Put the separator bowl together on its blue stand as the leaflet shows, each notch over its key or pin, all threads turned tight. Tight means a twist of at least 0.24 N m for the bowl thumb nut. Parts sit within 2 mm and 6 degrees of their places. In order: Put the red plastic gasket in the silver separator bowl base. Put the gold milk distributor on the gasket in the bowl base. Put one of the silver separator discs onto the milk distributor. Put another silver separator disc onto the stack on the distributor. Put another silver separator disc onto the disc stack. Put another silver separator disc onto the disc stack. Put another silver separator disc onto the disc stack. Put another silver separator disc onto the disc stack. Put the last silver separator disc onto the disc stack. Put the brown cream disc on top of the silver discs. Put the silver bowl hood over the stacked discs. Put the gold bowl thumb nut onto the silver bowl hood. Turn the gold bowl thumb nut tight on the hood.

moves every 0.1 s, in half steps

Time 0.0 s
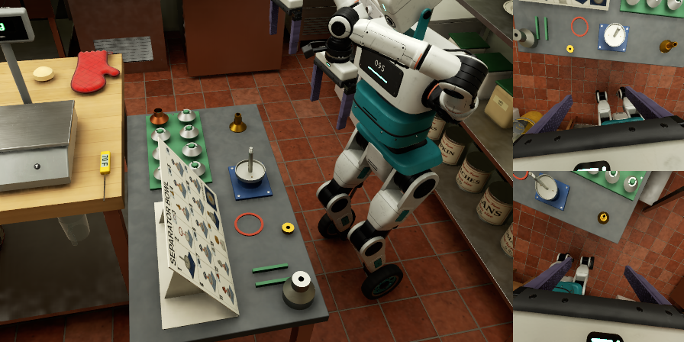C545 R531692593500600500458500591128e560640661 L558695503500600500458500591128e624641469

hold
B500500504
B501500514
B503500528
B504500542
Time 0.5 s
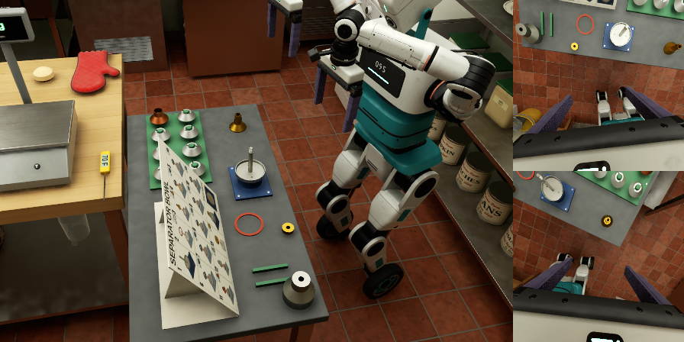C545 R529692586500600500452500588128e556640657 L562695498500600500452500588128e628641468

R499500496 L501500496 B505500553
B506500562
B507501568
B507501571
B507500571
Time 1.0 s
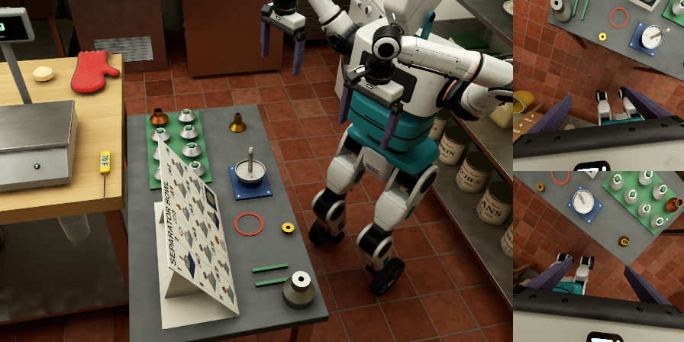C545 R528692556500600500432500573128e537640632 L581695478500600500432500573128e652641467

B507500569
B506500563
B505501555
B504501544
B503500532
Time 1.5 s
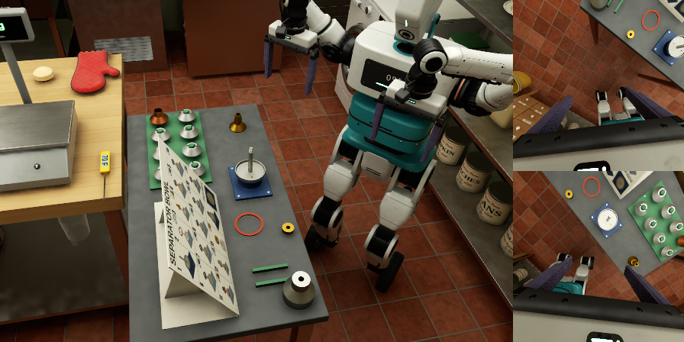C545 R532692531500600500418500557128e524640606 L601695467500600500418500557128e674641471

B502500519
R497500503 L498500501 B502500504
L498500501 B508500488
B518499472
R496502499 L494502498 B529499458
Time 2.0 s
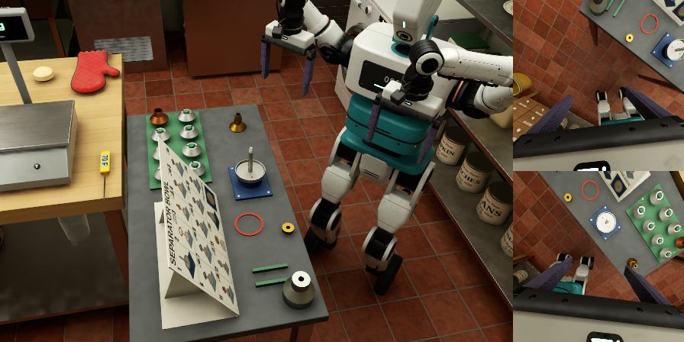C545 R528692531499600500420500560128e522640603 L594695464500600500420500560128e670641467

B538498446
R498502499 L496502499 B544498437
B547497433
B547497432
R499500502 B544497435
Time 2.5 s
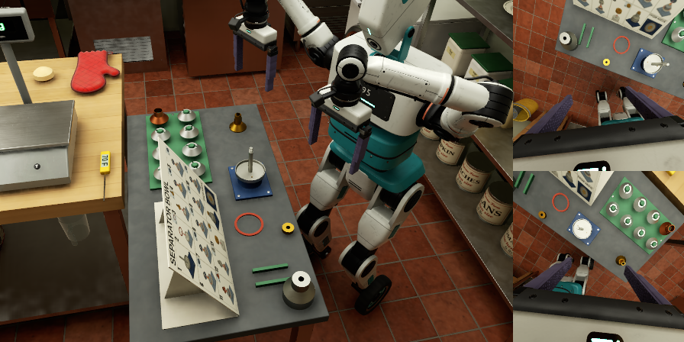C545 R504692540500600500437500578128e517640611 L552695458500600500437500578128e628641443

B539498443
B532499454
B523499467
R502498499 B512499482
L504498501
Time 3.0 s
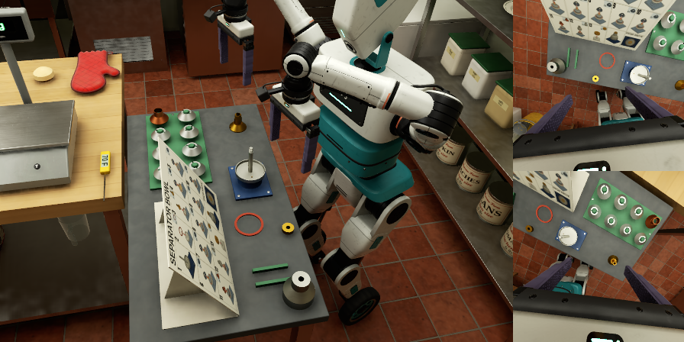C545 R493692547500600500448500586128e515640617 L529695460500600500448500585128e599641434

L506498500
R502500499
hold
hold
hold
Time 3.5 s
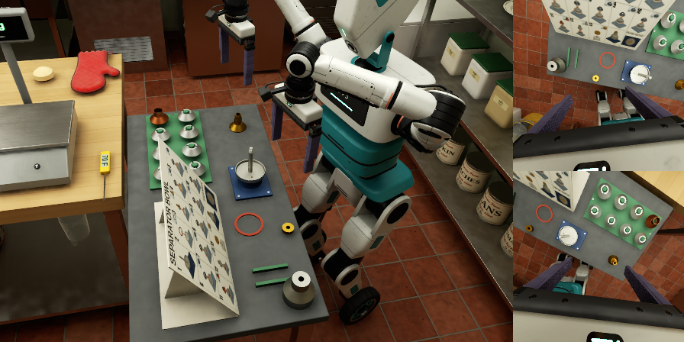C545 R493692547500600500448500585128e515640617 L530695460500600500448500585128e599641434

hold
hold
R499500502
R497500505500502500500
R495498511499504502500
R492496514499506502500e511498511
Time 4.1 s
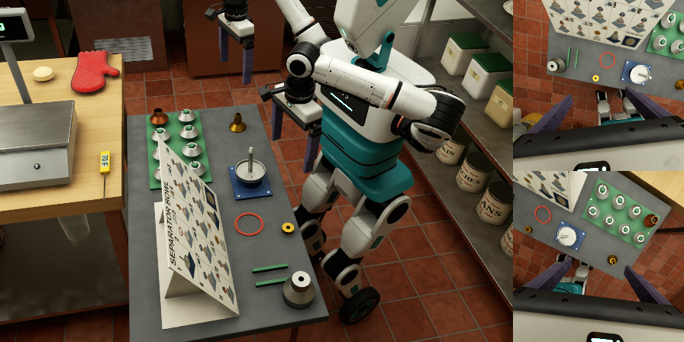C545 R492692548499600500450500586128e515640618 L530695460500600500448500585128e599641434

R490496520499506502500e515496514
R489494526501508504500e516498519
R487494532501510504500e517500523
R486494538499512504500e520502526
R483496541498514506500e523502529
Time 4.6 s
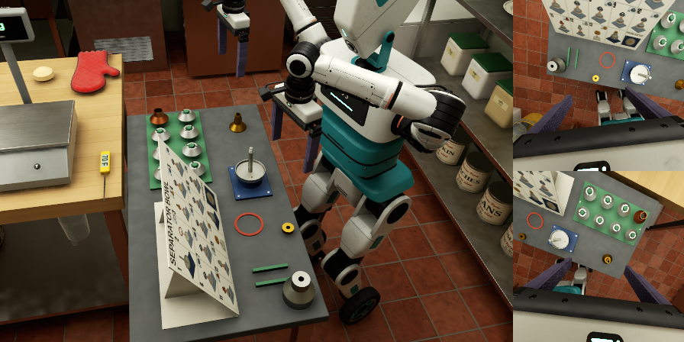C545 R489690557496600499458499591128e520640624 L530695460500600500448500585128e599641434

R483496547498514506500e527504532
R484494552499514504500e528506535
R487496555497516503500e528510535
R489500557497518503500e531514537
R488504559495518503500e531516539
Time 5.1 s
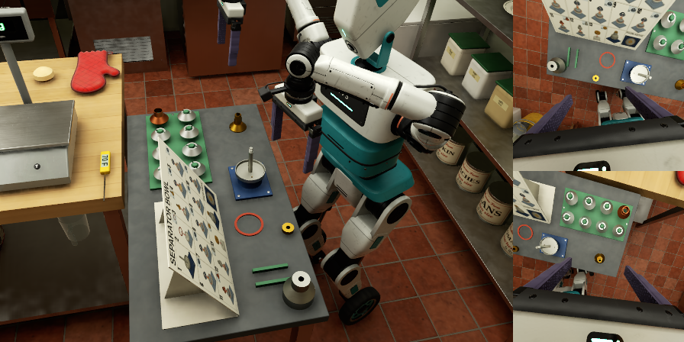C545 R485690572492600497473501596128e528643634 L530695460500600500448500585128e599641434

R490506559496518501500e531518539
R494510561496516501500e531524539
R496514559494516500500e530530541
R499520558492516498500e528534541
R502524554490514497500e525538538
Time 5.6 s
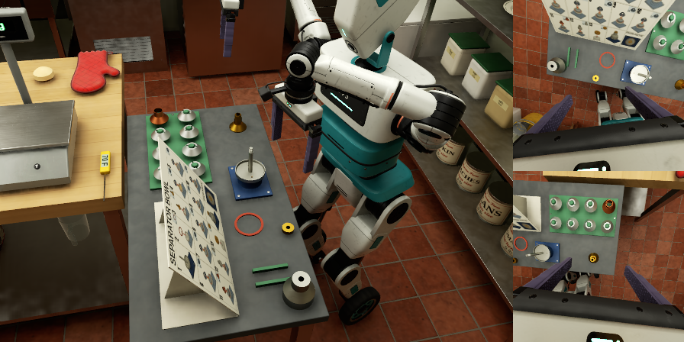C545 R483694588491599490488509599128e536651646 L530695460500600500448500585128e599641434

R503530549491512495500e523542537
R503534542491512495500e518544534
R505538535491510494500e514548531
R508542525489506493500
R508546517489504493500e506552524
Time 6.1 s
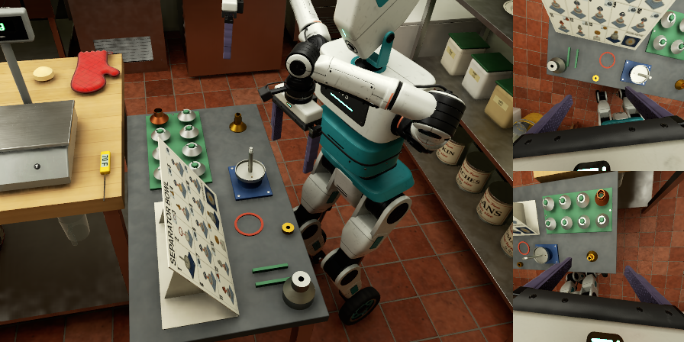C545 R485704597495598480498520598128e541665656 L530695460500600500448500585128e599641434

R509546511489502493500e501554521
R510546503492498492500e493556517
R508546492492496492500e487554511
R509546484492494492500e481554507
R508544477493490494500e478552504
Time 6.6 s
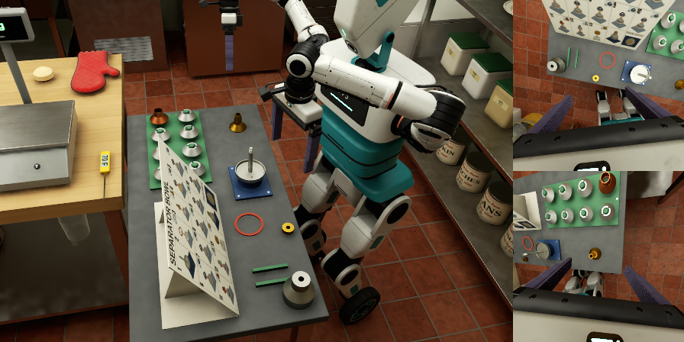C545 R487717596503595470496530595128e539680660 L530695460500600500448500585128e599641434

R510540472493488494500e475546500
R509536467495488495500e472544497
R509532465497486497500e467536491
R507528465499484498500e467530491
R507526465501484498500e464524488
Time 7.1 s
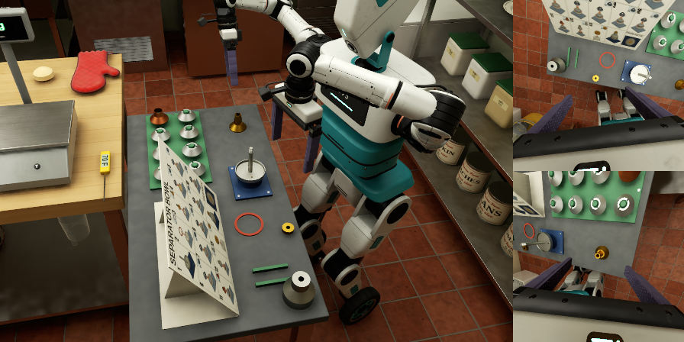C545 R490727586511594468485533593128e531691658 L530695460500600500448500585128e599641434

R509522465502484501500e464518486
R509518465503482503500e467514485 Le500500500
R508514469503482503500e467506485
R505512472505484503500e469500485
R506512477507486504500e471498486
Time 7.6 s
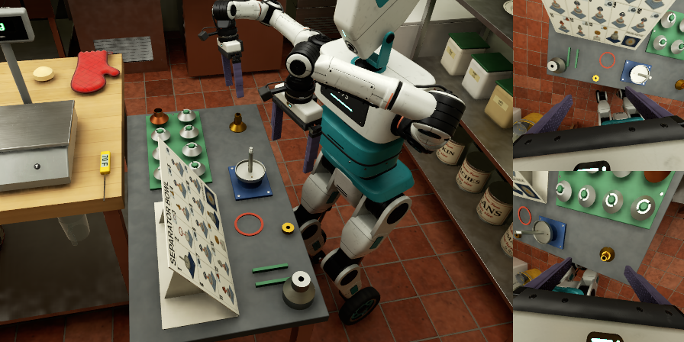C545 R492731578513596475469528591128e522694654 L530695460500600500448500585128e599642434

R506510479509486505500
R505508483509486506500
R503506488509488506500
R502504492509490506500e481490487
R500502494509490506500e483488487
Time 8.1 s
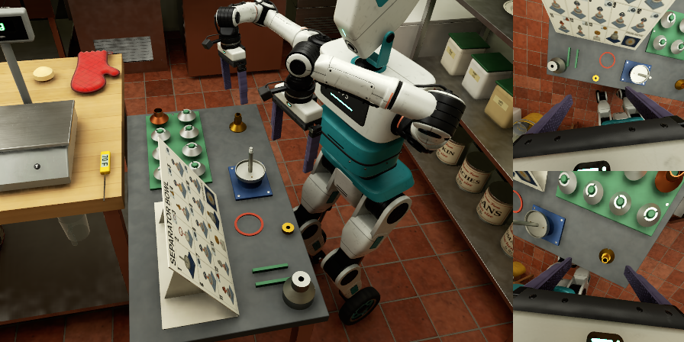C545 R493733574510598485457518588128e515692649 L530695460500600500448500585128e599641434

R499502496511492507500e485490488
R500502500511492507500e492472492 Le501502498
R498500501509494506500
R497498503511494507500
R497498505511494507500e499470496
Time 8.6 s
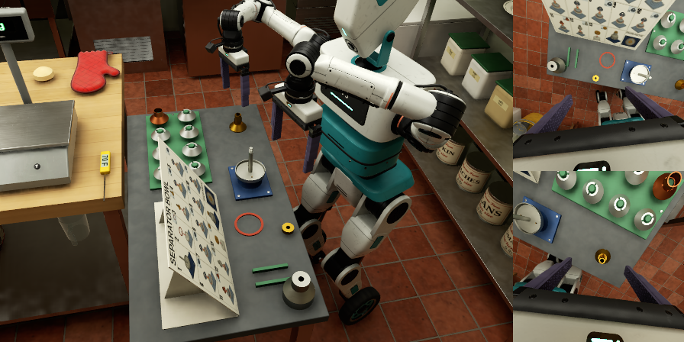C545 R492733574504600494451507587128e512687647 L530695460500600500448500585128e599641433

R498498506507496506500
R498498506507498506500
R498500506507498504500
R497500503505498503500e501484498
R497500503
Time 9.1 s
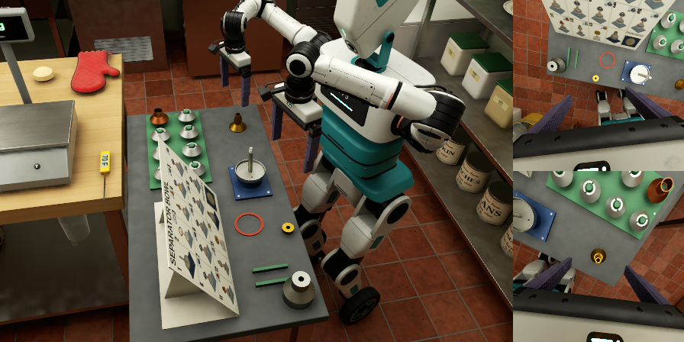C545 R492733575500600499448500586128e512683646 L530695460500600500448500585128e599641434

R499498504502498501500
hold
hold
L496510501500492500460
L491524502500482500460
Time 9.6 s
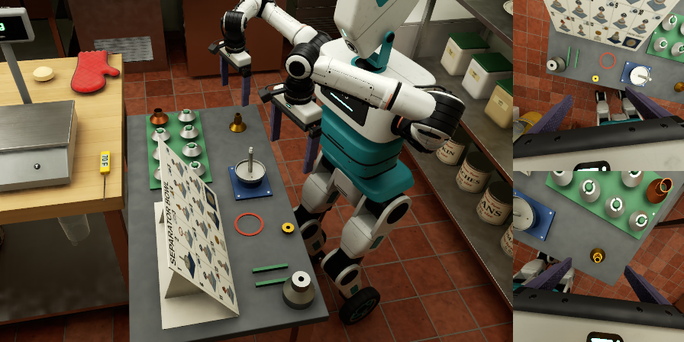C545 R492733576500600500448500585128e512683646 L530697460500600500444500583128e599642433

L483542502500474500460
L477558502500470500500
L470574502500468500500e477510502
L466582503500468500460e472512505
L466586503500470500460e466518503
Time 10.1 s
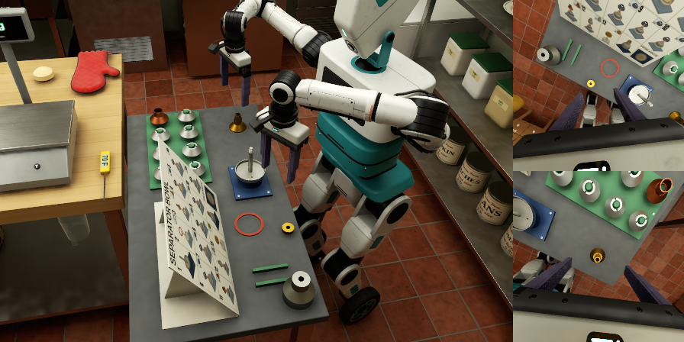C545 R492733576500600500448500585128e512682646 L522715461501600500422501563063e593644434

L465588505499470502461e464522503
L466588503499468502500e462524504
L466586503499468502500e461526506
L466586503499468502500e458530509
L466588503502468501500e458532511
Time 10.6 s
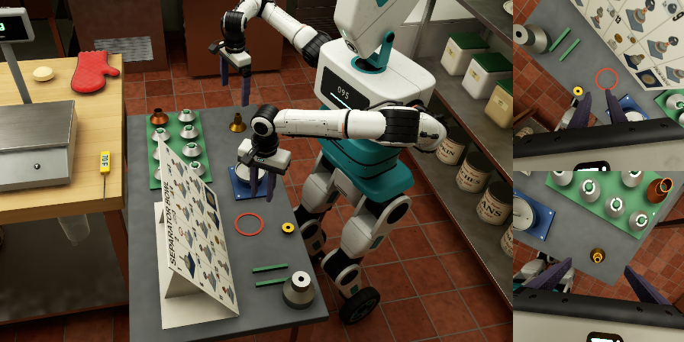C545 R492733576500600500448500585128e512683646 L513740462501600500407501536034e581652436

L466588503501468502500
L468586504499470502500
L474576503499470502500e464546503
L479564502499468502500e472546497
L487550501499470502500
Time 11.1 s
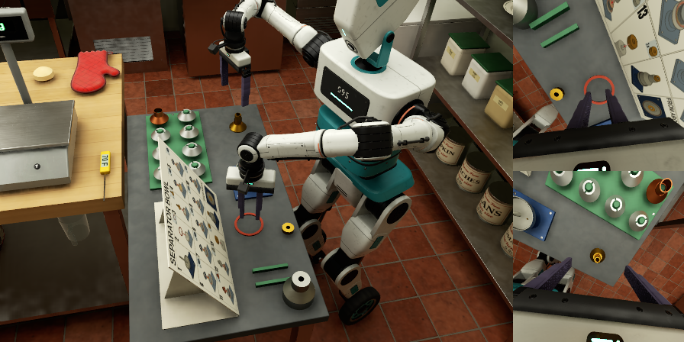C545 R492733576500600500448500585128e512682646 L505761462501600500400501507034e570663438

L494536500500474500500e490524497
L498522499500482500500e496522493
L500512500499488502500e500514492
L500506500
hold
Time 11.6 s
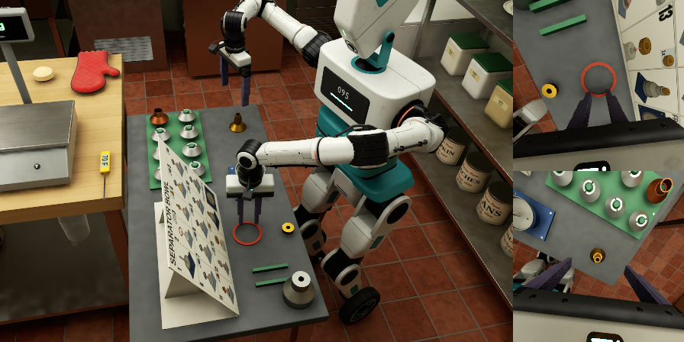C545 R492733576500600500448500585128e512683646 L505766462500600500400500494034e569668437

L500502500
hold
hold
hold
L499494489500494500500
L498490479500488500500
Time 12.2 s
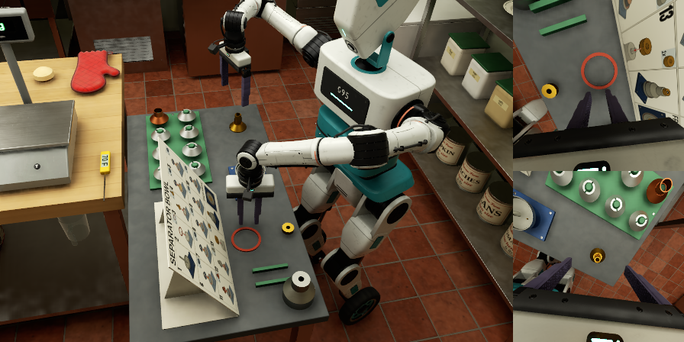C545 R492733576500600500448500585128e512683646 L505766461500600500400500492034e569668436

L496488468500486500500
L496486462501486498500
L494486459501488498500
L494490459500488500500
L496502468499486502500
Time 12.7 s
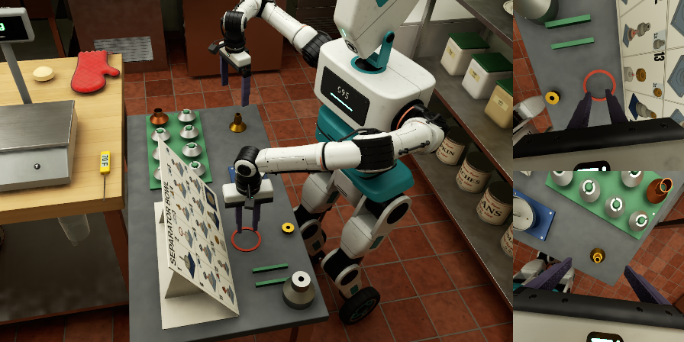C545 R492733576500600500448500585128e512683646 L504762451500600500402500480034e571668433

L499514481500486500500
L498516491500488500500e500518492
L499512498500490500500e501520490
L500506500
L500504500
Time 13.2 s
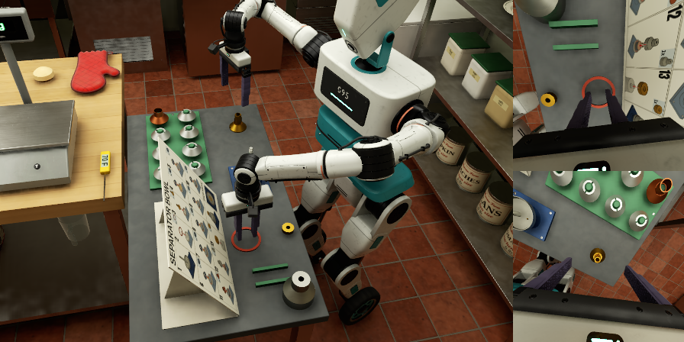C545 R492733576500600500448500585128e512683646 L503765448500600500405500470034e572672431

hold
hold
hold
L500502500
L500506500
L500510500
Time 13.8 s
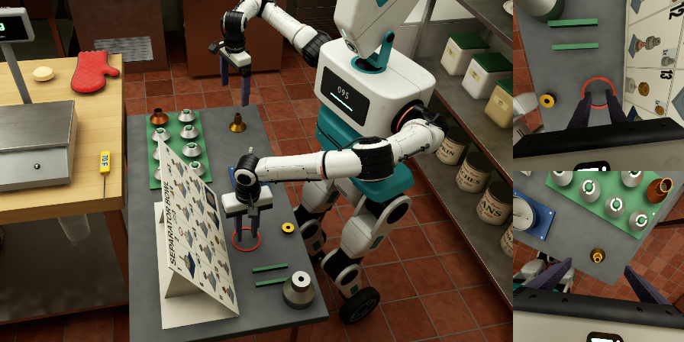C545 R492733576500600500448500585128e512683646 L503766448500600500405500470034e572672431

L499510502
L499510502
L500510500
L500510500
L500508500
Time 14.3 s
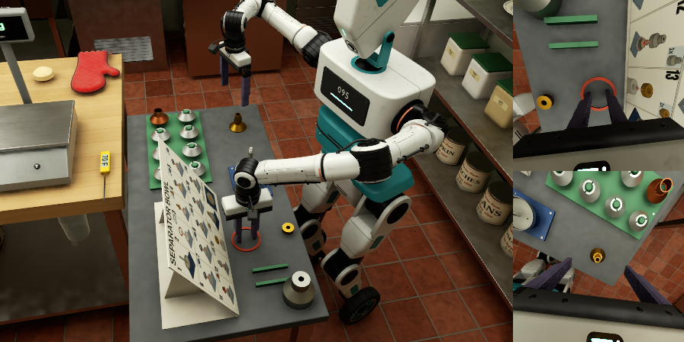C545 R492733576500600500448500585128e512683646 L503769449500600500405500470034e571674431

L500506500
L500504500
L500506500
L501506498
L501508498
L501510498
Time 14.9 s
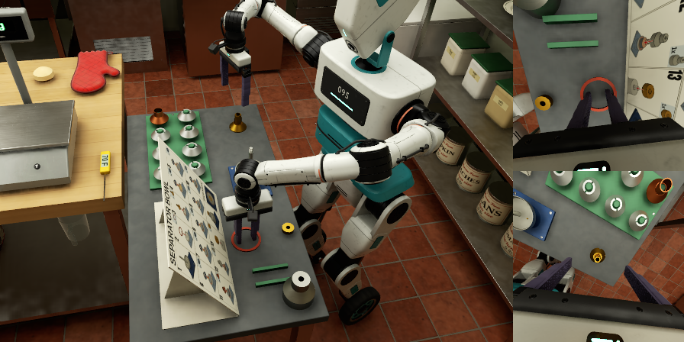C545 R492733576500600500448500585128e512682646 L503770449500600500405500470034e571674431

L500500500
hold
hold
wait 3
L502502499500500500516
hold
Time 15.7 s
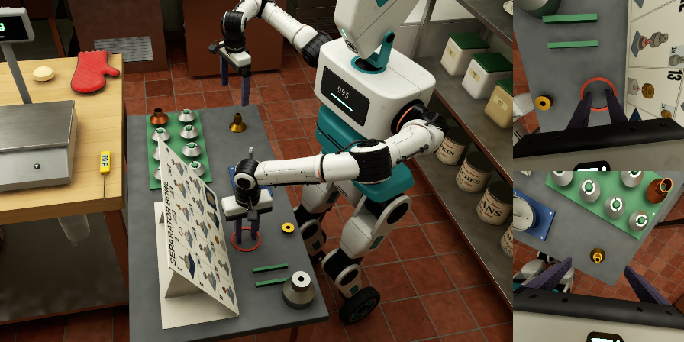C545 R492733576500600500448500585128e512683646 L503770449500600500405500470034e571674431

hold
hold
hold
hold
L498490499
L499476502
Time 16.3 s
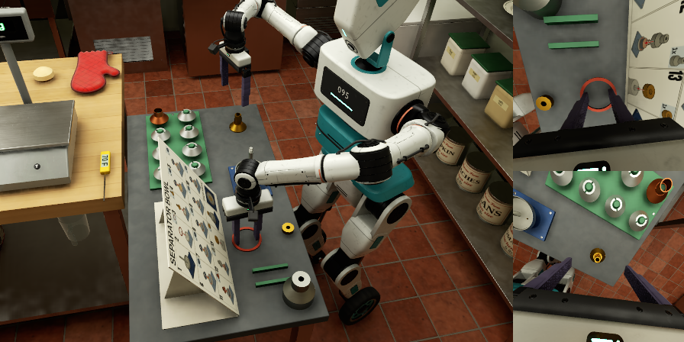C545 R492733576500600500448500585128e512683646 L504769448500600500405500470048e571674431

L499456512
L500442525
L501432542
L503430557
L503432565
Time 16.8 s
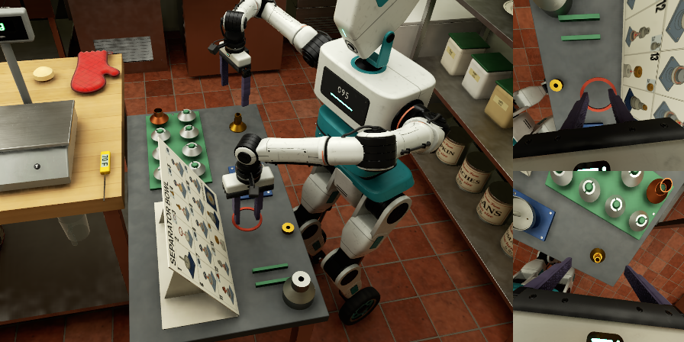C545 R492733576500600500448500585128e512683646 L504753457500600500405500470048e572665434

L502436571
L503440573e491460539
L502444575
L504446578
L503450582
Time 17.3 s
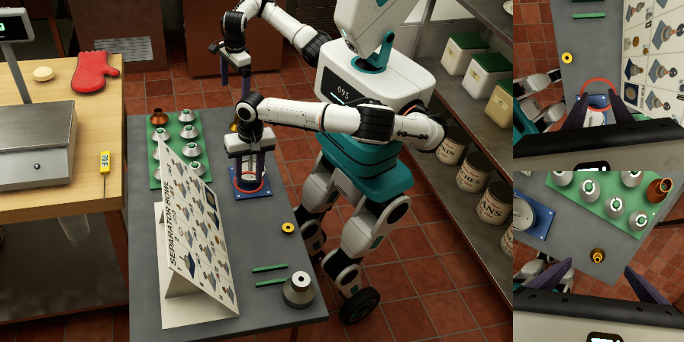C545 R492733576500600500448500585128e512682646 L504737478500600500405500470048e570656444

L502454583
L502460585
L503472588
L503490588
L503528565e481502540
